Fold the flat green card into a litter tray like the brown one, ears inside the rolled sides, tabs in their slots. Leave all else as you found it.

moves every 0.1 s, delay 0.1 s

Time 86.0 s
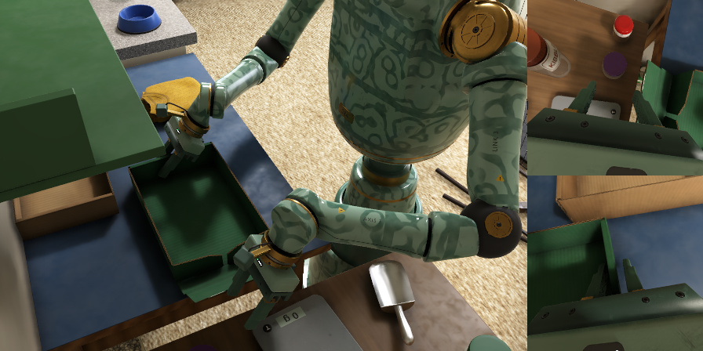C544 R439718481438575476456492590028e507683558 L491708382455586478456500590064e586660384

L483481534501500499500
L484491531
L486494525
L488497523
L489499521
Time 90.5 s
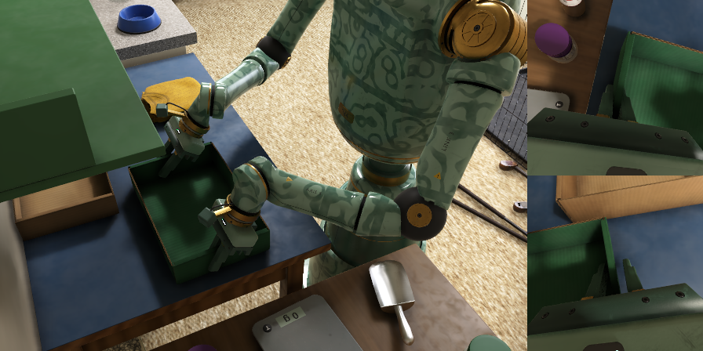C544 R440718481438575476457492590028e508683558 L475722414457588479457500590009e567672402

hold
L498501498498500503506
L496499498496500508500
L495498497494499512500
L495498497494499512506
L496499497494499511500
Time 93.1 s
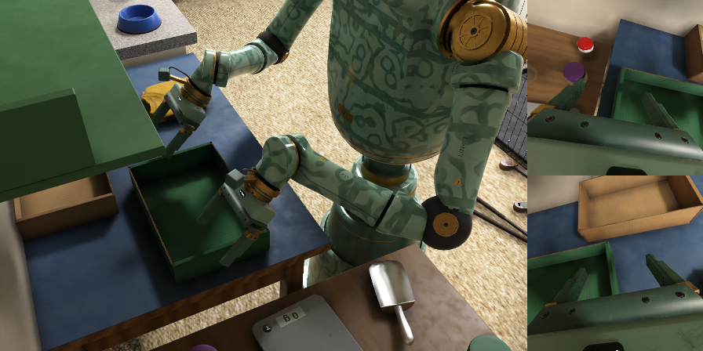C544 R441694488435568468456500590104e508683566 L480694410434568467456500590103e580671395

R509467531498500504500e506499525 L530467489498500504500
R507475525499500503500 L524475491498500503500
R503487514 L513488495
L504496497500500500500
R500500501500500500500
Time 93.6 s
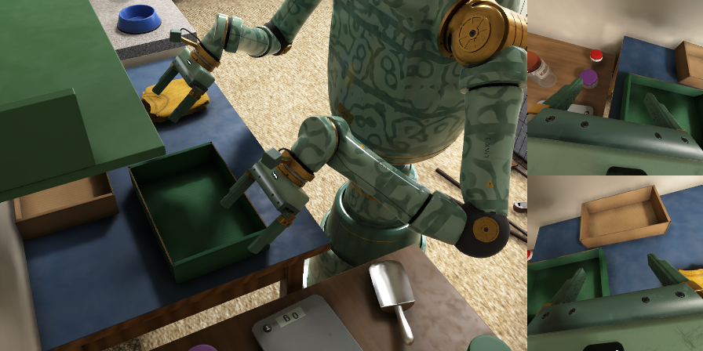C544 R444683499432565466456500590110e510682574 L490684406431564466456500590110e588667389

R500500500
hold
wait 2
R501500501 L501500500
hold
hold
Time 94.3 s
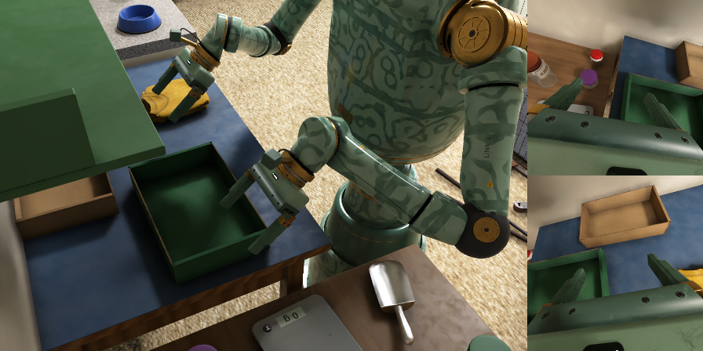C544 R444683499432565466456500590110e510682575 L490684406431564466456500590110e588667389

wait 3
L501500501
hold
hold
L500500500
hold
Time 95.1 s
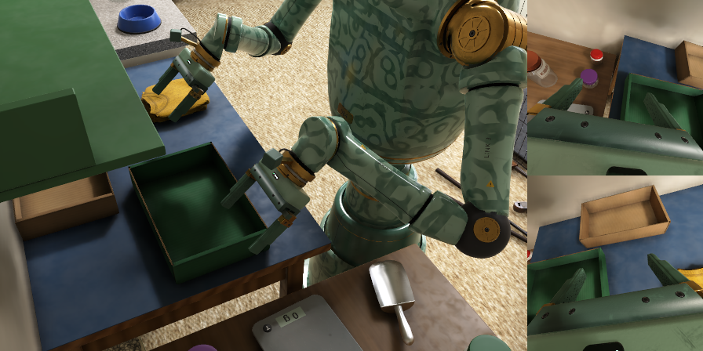C544 R444683499432565466456500590110e510682575 L490684406431564466456500590110e588667389

hold
hold
hold
hold
hold
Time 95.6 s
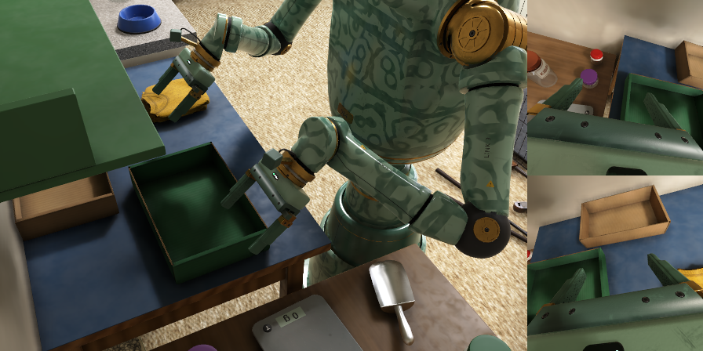C544 R444683499432565466456500590110e510682575 L490684406431564466456500590110e588667389

done
